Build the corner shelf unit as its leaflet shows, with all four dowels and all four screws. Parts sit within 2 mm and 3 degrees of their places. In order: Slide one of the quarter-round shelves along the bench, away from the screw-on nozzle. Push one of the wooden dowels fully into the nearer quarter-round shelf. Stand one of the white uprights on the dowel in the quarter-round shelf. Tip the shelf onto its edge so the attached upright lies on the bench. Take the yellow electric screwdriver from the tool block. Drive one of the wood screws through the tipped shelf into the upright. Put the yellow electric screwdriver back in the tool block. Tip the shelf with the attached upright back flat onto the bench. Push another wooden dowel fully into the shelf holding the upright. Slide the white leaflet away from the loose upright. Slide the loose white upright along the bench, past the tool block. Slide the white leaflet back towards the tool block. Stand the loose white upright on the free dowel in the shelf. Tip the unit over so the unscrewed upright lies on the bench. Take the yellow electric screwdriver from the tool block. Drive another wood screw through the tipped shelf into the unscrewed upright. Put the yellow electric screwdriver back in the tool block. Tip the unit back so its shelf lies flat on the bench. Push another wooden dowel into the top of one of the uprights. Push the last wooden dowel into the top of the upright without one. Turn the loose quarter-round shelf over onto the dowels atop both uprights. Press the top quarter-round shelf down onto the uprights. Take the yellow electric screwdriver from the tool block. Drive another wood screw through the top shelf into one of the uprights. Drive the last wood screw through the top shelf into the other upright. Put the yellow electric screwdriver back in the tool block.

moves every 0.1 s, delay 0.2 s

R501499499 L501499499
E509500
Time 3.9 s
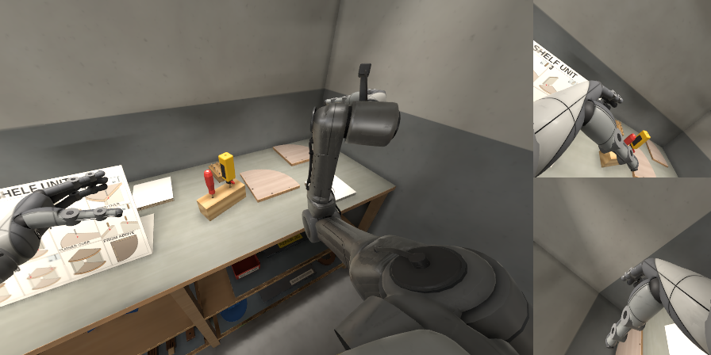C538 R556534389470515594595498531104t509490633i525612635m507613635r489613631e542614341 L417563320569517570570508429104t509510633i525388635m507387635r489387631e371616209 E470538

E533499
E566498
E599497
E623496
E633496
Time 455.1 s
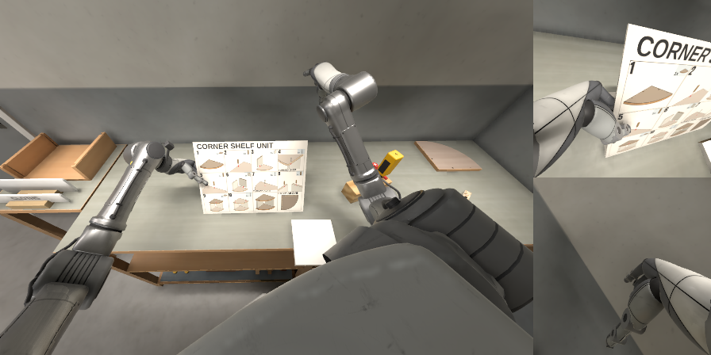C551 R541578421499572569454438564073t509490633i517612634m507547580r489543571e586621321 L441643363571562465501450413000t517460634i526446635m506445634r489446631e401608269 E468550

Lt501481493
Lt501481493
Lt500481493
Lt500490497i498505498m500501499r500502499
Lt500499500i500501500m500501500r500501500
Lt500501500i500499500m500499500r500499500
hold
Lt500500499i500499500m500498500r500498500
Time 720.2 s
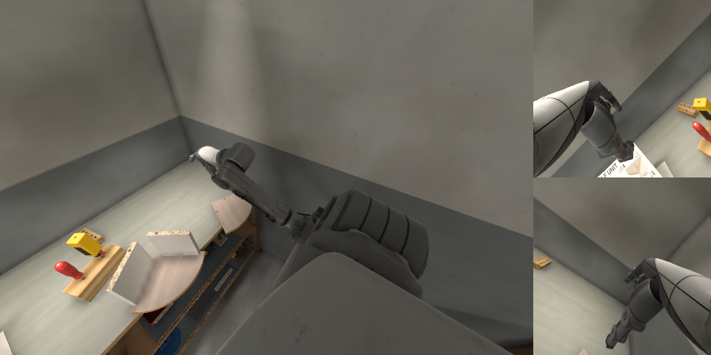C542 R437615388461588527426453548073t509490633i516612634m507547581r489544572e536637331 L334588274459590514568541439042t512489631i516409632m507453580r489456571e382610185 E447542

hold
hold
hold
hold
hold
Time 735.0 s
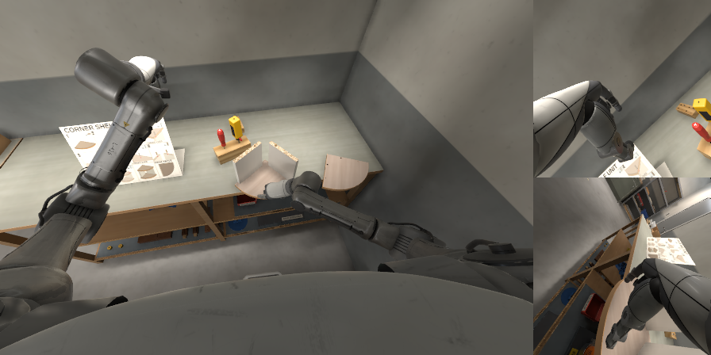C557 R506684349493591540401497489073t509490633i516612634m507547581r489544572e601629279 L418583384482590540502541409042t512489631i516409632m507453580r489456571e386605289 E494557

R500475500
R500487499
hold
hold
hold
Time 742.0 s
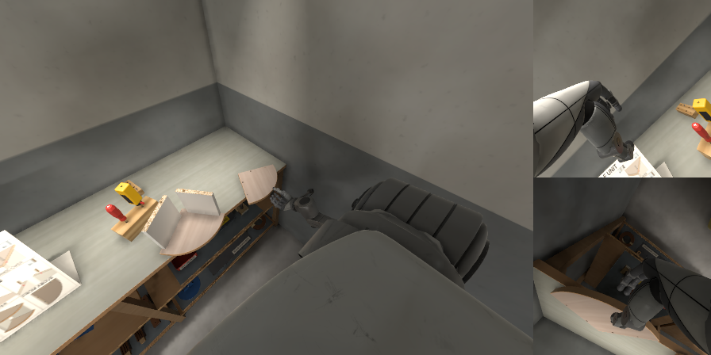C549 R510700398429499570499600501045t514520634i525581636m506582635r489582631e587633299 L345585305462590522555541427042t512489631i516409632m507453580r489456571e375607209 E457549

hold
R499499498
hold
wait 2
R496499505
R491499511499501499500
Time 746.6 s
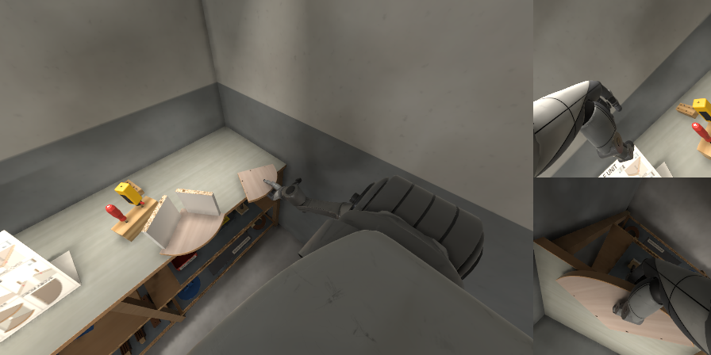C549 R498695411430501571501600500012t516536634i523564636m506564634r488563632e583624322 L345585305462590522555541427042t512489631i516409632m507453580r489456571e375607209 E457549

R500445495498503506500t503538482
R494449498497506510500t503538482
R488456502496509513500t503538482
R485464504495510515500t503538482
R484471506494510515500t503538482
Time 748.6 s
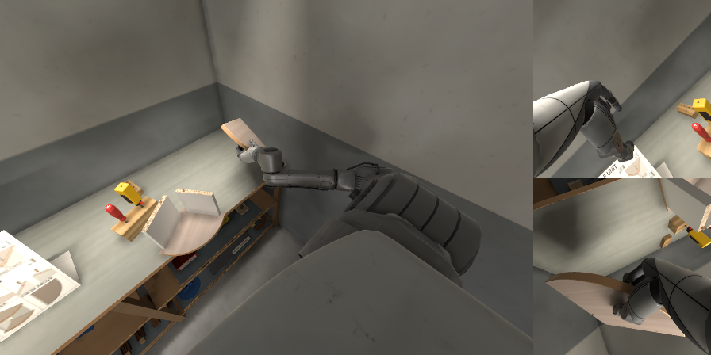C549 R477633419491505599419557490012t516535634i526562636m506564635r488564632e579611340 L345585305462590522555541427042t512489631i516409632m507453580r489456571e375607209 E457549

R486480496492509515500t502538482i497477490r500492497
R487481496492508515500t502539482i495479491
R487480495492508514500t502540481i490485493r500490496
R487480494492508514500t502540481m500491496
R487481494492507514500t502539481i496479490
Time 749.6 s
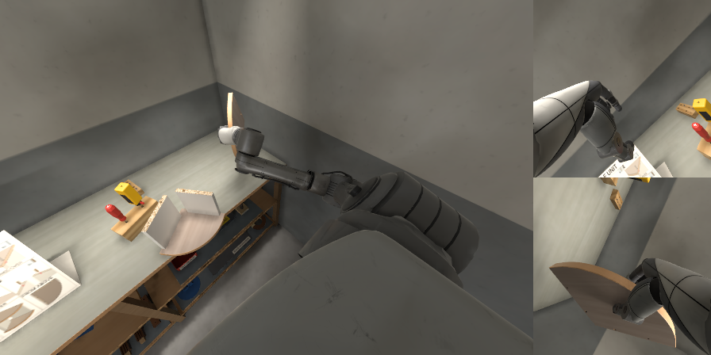C549 R464617416509538592401510506012t516536634i520564636m507563635r489562631e560620340 L345585305462590522555541427042t512489631i516409632m507453580r489456571e375607208 E457549

R488479490490507513500t501537482i500474488
R487479489490507513500t501537482i499475489r500495498
R487479488490507513500t501538482i496479491
R488479487490507513500t501538482r501493497
R487479486489506513500t501538482i499476489
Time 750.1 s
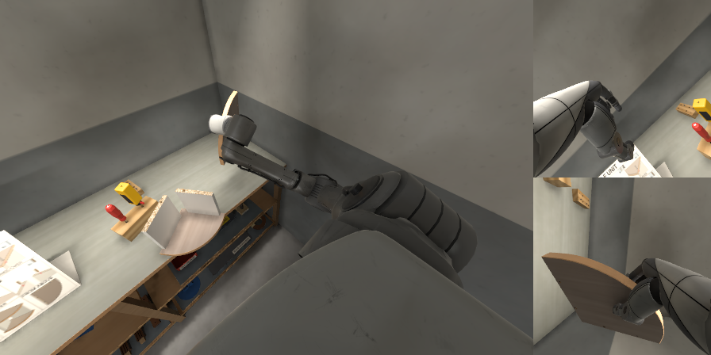C549 R457608412508558581403487519012t516535634i524563636m506563635r488563631e546624339 L345585305462590522555541427042t512489631i516409632m507453580r489456571e375607208 E457549

R487479485489506513500t501538482i497477490
R487478484489506513500t501538482i495480491
R488478483488506513500t501539481i491486494m499491496
R488479483488506513500t502540481i492485493
R488479483488506513500t502539481i494481491r500493497
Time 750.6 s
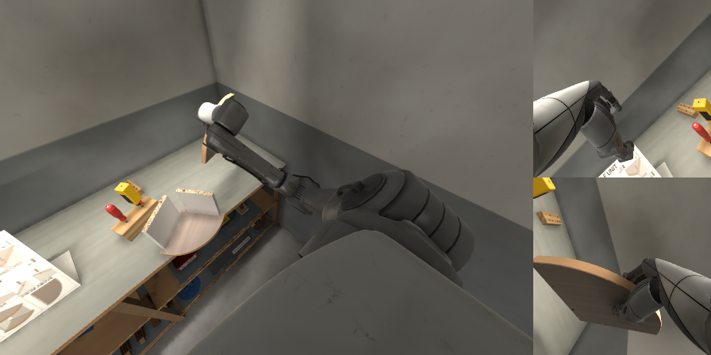C549 R449599404501575566411470535012t516534634i530560635m506563635r489565632e531625338 L345585305462590522555541427042t512489631i516409632m507453580r489456571e375607208 E457549

R488479483488506512500t501538482i495477490
R488479483488506512500t501537482
R489480484489505512500t501537482i498475489r500495498
R491482485490504511500t501537482i500474488
R495487489493503507500t501537482i498475489r500496499
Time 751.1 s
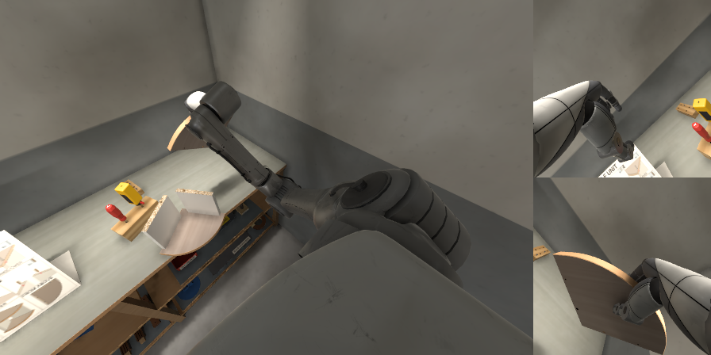C549 R442590395488587547424461553012t516536634i521564636m505563635r489561630e514623335 L345585305462590522555541427042t512489631i516409632m507453580r489456571e375607209 E457549

R498493495498502503500t501538482i495481492r500493497
Rt501538482i497478490
R502498499t501538482r500495498
R502498499500500500500t501538482
Rt500538482i502474488r500498499
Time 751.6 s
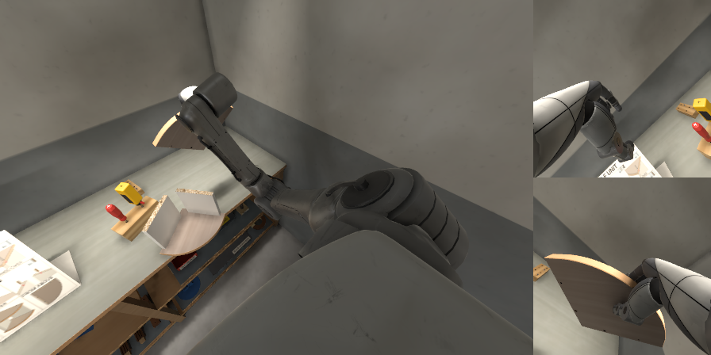C549 R438585391480590539432459560012t516535634i521563636m505563635r489562630e507622333 L345585305462590522555541427042t512489631i516409632m507453580r489456571e375607209 E457549

Rt500538482i503472487r500499500 B501502499
Rt500538482i501473487 B503509497
Rt500538482i497479491r500495498 B507519493
Rt500538482i496481492r500493497 B510530489
Rt500538482m500491496 B514539486
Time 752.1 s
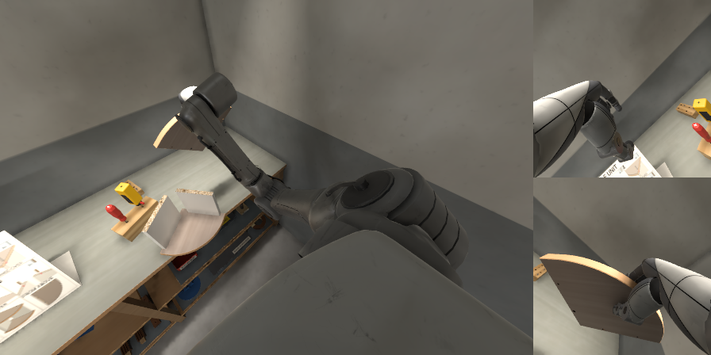C550 R438585391480590539432459560012t516535634i526562636m506563635r489564631e506622333 L345585305462590522555541427042t512489631i516409632m507453580r489456571e374607208 E457549

Rt500538482i496480491 B517547484
Rt500538482i497479491r500494498 B520554481
Rt500538482 B521559479
Rt500538482i495481492 B522561478
Rt500538482 B523563477
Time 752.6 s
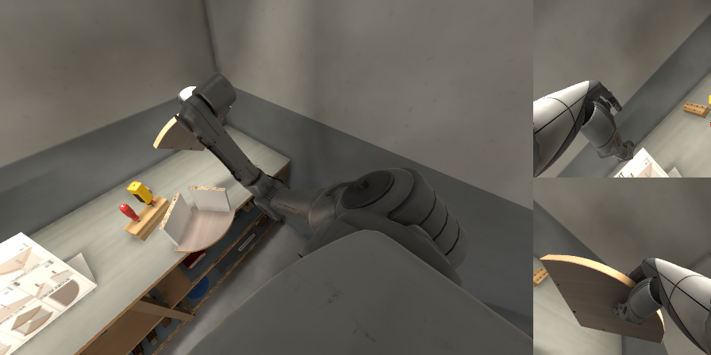C549 R438585391480590539431459560012t516535634i527562636m506563635r489564631e506622333 L345585305462590522555541428042t512489631i516409632m507453580r489456571e375607208 E457549

Rt500538482 B524564477
Rt500538482 B523563478
Rt500538482 B521559479
Rt500538482 B520554480
Rt500538482i494480491 B518548483
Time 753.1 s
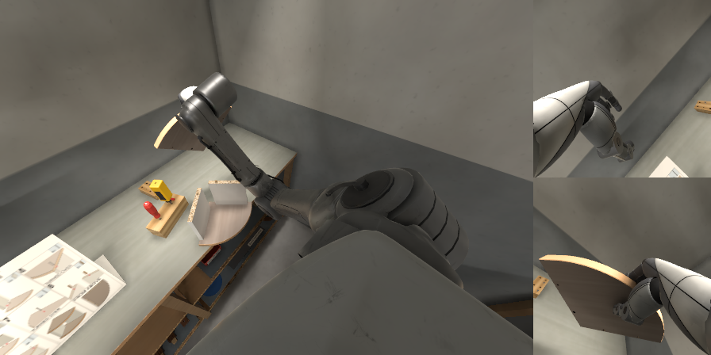C549 R438585391480590539431459560012t516535634i527562636m506563635r489564631e507622333 L345585305462590522555541427042t512489631i516409632m507453580r489456571e375607209 E457549

Rt500538482 B514540486
Rt500538482 B510531489
Rt500538482i498477489 B507521492
Rt500538482i499476489 B504510496
Rt499538482
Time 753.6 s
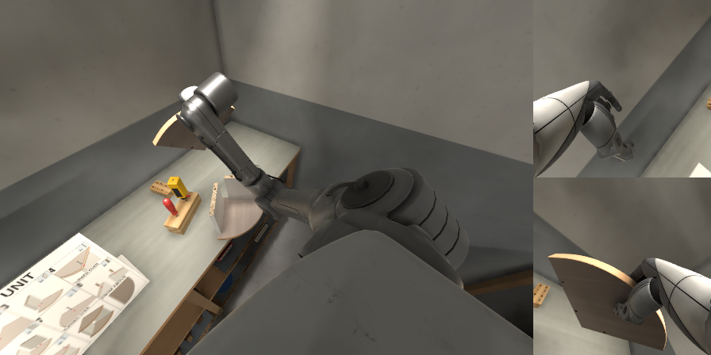C549 R439585391481590539431459560012t516535634i522564636m506563635r489562631e509622333 L346586305462590522555541427042t512489631i516409632m507453580r489456571e377607209 E457549

Rt499538482i497478490
Rt499538482
Rt499538482i495480491
Rt500539482i493483493
Rt500539482
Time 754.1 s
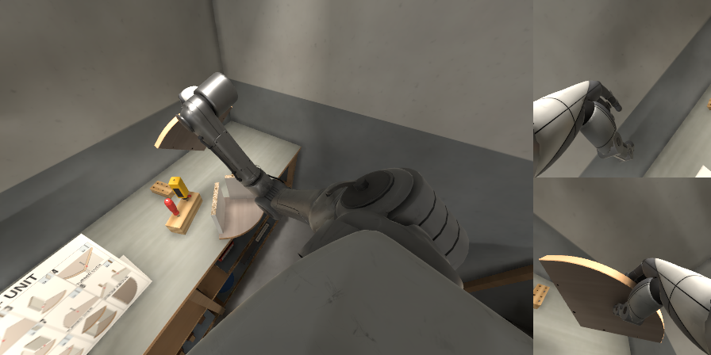C550 R439585391480590539432459560012t516534634i530561635m506563635r489564631e506622333 L345585305462590522555541427042t512489631i516409632m507453580r489456571e375607208 E457549

Rt500538482i496478490
Rt500538482
Rt500538482i494479491
Rt500538482
R505502495502500502500t500538482
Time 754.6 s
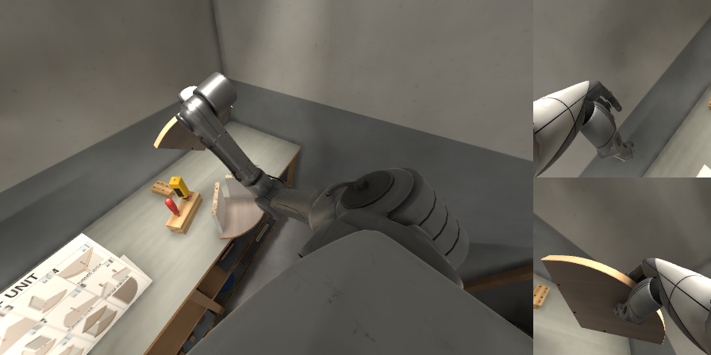C549 R439585391480590539431459560012t516535634i528562636m506563635r489564631e507622333 L345585305462590522555541427042t512489631i516409632m507453580r489456571e376607209 E457549

R511508490505499505500t500538482
R518515484509498509500t500538482
R525520479512498512500t500538482e546538461
R529524476513497513500t500538482e564537457
R529526476513497513500t500538482i494479490e566532449
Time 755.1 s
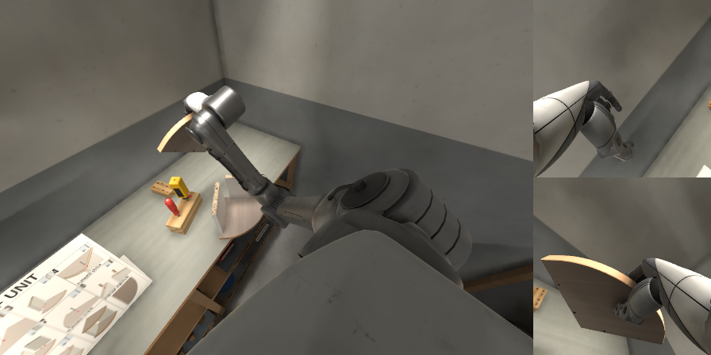C549 R442589388474586544434450556012t516535634i528562636m506563635r489564631e514629326 L345585305462590522555541427042t512489631i516409632m507453580r489456571e376607208 E457549

R528527476513497514500t500538482e559526438
R527527476514497514500t500538482e556520434
R527526476514497514500t500539482
R526526476514496514500t500538482
R526527477514496514500t500538482
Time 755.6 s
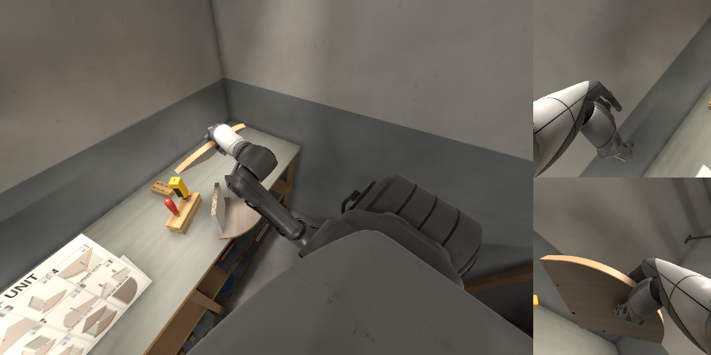C549 R456602376453564561447424538012t516534634i528562636m506563635r489564631e546645297 L345585305462590522555541427042t512489631i516409632m507453580r489456571e375607209 E457549

R527526477514497514500t500538482
R527527478514497514500t500538482
R526527478514497514500t500538482
R525527479514497514500t501538482
R525527479514497515500t501538482i493479490r500493497
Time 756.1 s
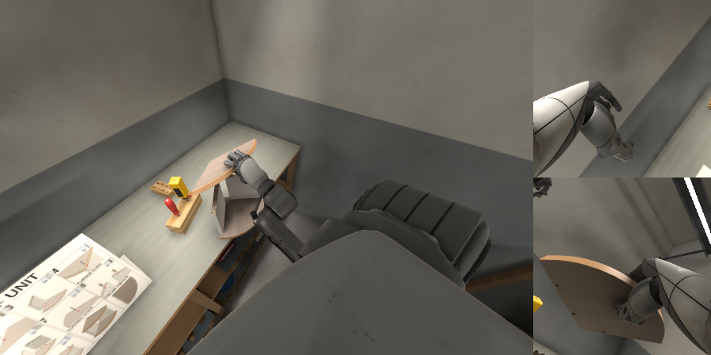C549 R469616365437533570467407514012t516534634i528562636m506563635r489564631e562645262 L345585305462590522555541427042t512489631i516409632m507453580r489456571e375607209 E457549

R525527480513497515500t501538482
R523528481513497514500t501538482i495478490m500491495e513498507
R512530492512497511500t500538482i502475489r500496499e513502526
R497532508509498508500t500538482i504474488r500499500e503507543
R487527517505499505500t500537482e496508546
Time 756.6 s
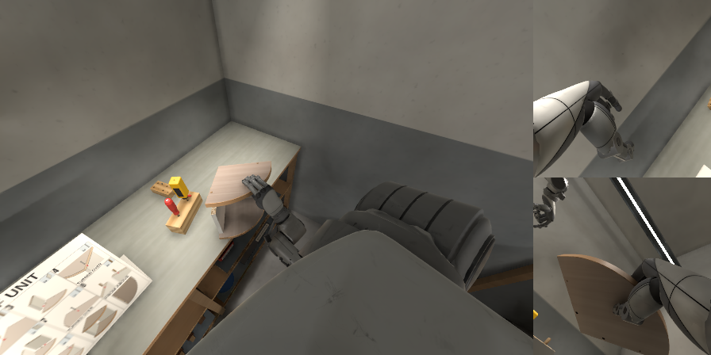C549 R482630353429498570491401489012t516535634i517564635m505562635r489560629e568642253 L345585305462590522555541427042t512489631i516409632m507453580r489456571e375607209 E457549

R484518517t500538483i499475489r500495498e495505538
R488508511t500538483i498477490e497502524
Rt500538482i496478490
Rt500539482
Rt499538482i503475488
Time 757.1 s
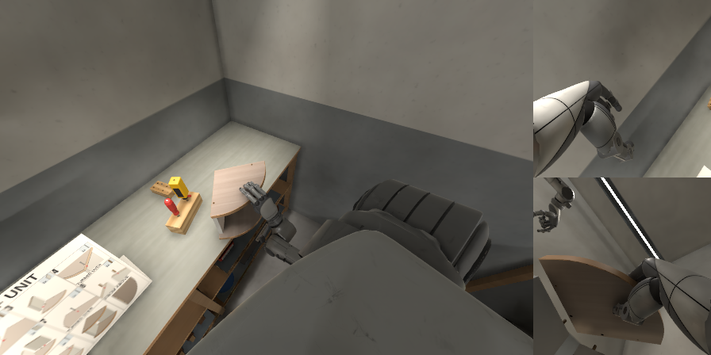C549 R478643358428487568499402481012t516534634i525562636m506563635r489564631e568644270 L345585305462590522555541427042t512489631i516409632m507453580r489456571e375607209 E457549

Rt499538482i504474488m500492497r500498500
R499502500502500501500t499538482i502474488
R498507500505499502500t499539482i498479491r500494497
R498510499507499502500t499539482r500492497
R499511499508499502500t499539482i497480491
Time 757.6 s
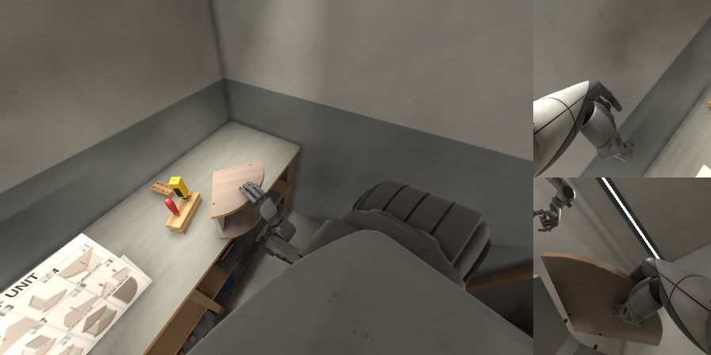C549 R477643359428487568499402480012t516534634i523562636m506563635r489564632e568644271 L345585305462590522555541427042t512489631i516409632m507453580r489456571e375607209 E457549

R499508499506499501500t499539482i493482492r500493497
Rt499539482m500492496
Rt499539482i495478490
Rt499539482
Rt499538482
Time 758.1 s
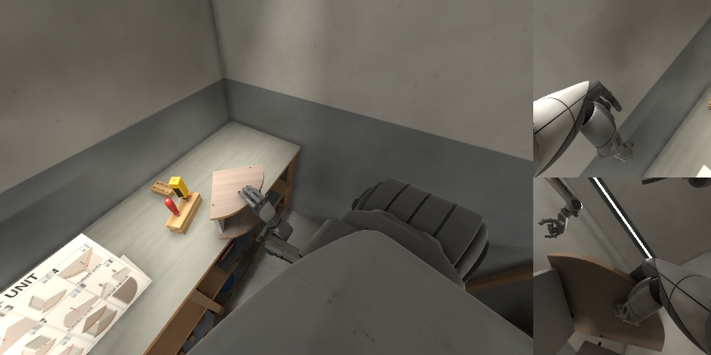C549 R476648358428479566502404471012t516534634i527563636m506563635r489562631e565645277 L345585305462590522555541427042t512489631i516409632m507453580r489456571e375607209 E457549

Rt499538482r500495498
Rt499538482
R501499499t499538482
Rt499538482
Rt499538482
Rt499538482
Rt499538482
R501499499501501501500t499538482
R501501498500502502500t499538482e497501500
R501503496499503502500t499538482e498501498
R501502497499502502500t499538482i494477489e498501499
